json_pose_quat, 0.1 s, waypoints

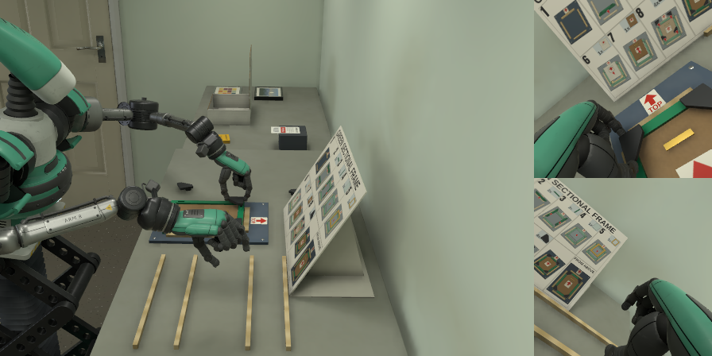R 571 -330 163, 47 4 -88, 88 7 47, 35, tips 15 12 124, 15 81 125, 7 43 74, -10 40 66, -22 39 59. L 559 159 48, -1 -2 -100, -100 1 1, 23, tips 14 -20 124, 14 -71 125, 6 -45 63, -10 -43 56, -22 -42 51. Base. Camera 638 -1286 760, 0 91 -41, 100 0 2
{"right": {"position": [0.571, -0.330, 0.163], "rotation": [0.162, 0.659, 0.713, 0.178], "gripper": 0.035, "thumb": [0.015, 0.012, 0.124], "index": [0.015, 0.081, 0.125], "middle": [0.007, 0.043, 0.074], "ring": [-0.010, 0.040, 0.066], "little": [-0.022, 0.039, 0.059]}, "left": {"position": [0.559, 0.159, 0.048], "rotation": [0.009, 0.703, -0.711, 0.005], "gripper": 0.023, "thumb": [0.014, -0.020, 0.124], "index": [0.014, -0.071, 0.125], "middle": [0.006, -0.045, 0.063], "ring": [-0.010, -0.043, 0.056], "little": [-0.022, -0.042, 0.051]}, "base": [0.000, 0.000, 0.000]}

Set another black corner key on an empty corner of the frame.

{"right": {"position": [0.572, -0.330, 0.164], "gripper": 0.036, "thumb": [0.015, 0.012, 0.125], "middle": [0.007, 0.043, 0.073], "little": [-0.021, 0.040, 0.059]}, "left": {"position": [0.559, 0.159, 0.044], "rotation": [0.007, 0.705, -0.710, 0.002], "gripper": 0.009, "thumb": [0.014, -0.029, 0.123], "index": [0.016, -0.062, 0.123], "middle": [0.006, -0.045, 0.062], "ring": [-0.010, -0.042, 0.056], "little": [-0.022, -0.042, 0.050]}}
